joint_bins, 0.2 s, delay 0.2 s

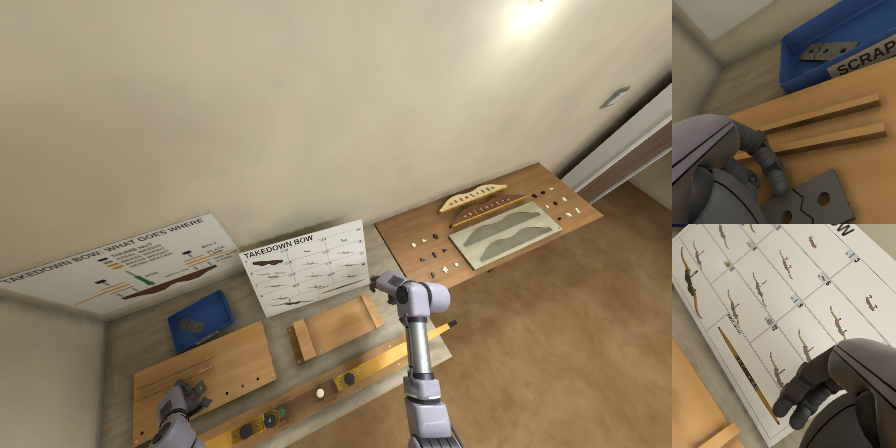R joints 3 -6 96 21 -74 -48, 462 -157 146, 0 0 -100, 69 72 0, 48, tips 15 15 124, 23 78 125, 5 78 125, -11 40 66, -27 38 59. L joints -38 18 83 -36 -34 96, 172 461 19, 0 -1 -100, -58 -81 0, 18, tips 15 -23 108, 23 -68 109, 5 -44 67, -12 -41 58, -27 -38 54. Torso joints 719. Base. Head 0 58. Camera 229 0 968, 53 0 -85, 0 -100 0

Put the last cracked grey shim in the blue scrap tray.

128 128 128 128 128 128 127 128 128 128 128 128 128 128 128 128 128 128 128 128 128 128 122 131 144 137 118 120 9 128 128 128 127 129 127 128 128 128 128 127 127 128 128 128 128 128 128 128 128 128
